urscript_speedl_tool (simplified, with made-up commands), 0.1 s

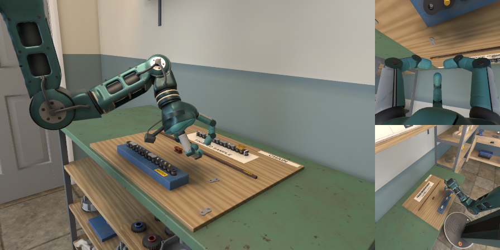R 50 267 642, 58 80 14, 14 -27 95, 28, tips 0 -22 137, 19 11 136, -19 11 137. Base. Camera 368, 1 30 96, 100 -3 0

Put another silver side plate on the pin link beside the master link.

speedl(in_tool([-0.036, -0.002, 0.024, -0.15, -0.24, 1.47]), a=5)
rq_move(207)
set_thumb([0.000, 0.000, 0.000])
set_index([0.000, 0.000, 0.000])
set_middle([0.000, 0.000, 0.000])
set_base([0.000, 0.000, 0.00])
